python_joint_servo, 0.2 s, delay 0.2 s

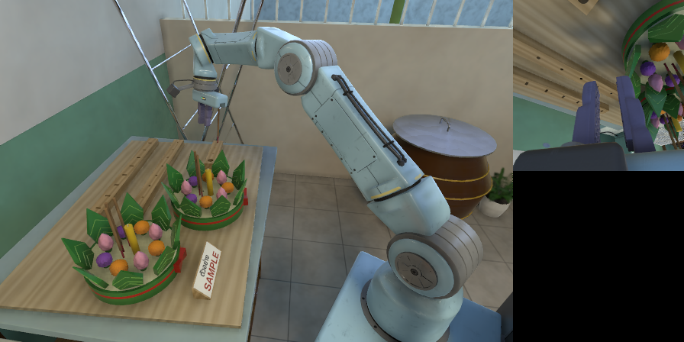R joints 17 48 9 51 -26 99 55, 699 -114 190, 1 20 -98, -99 11 1, 16. Torso joints 441. Base. Camera 121 448 547, 47 -68 -56, -82 -57 1
arm.servo_j([0.299, 0.845, 0.157, 0.896, -0.446, 1.720, 0.953])
arm.gripper.move(0.016)
torso.move(0.441)
base.move(0.000, 0.000, 0.000)

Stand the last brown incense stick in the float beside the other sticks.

arm.servo_j([0.340, 0.882, 0.071, 0.791, -0.326, 1.659, 1.297])
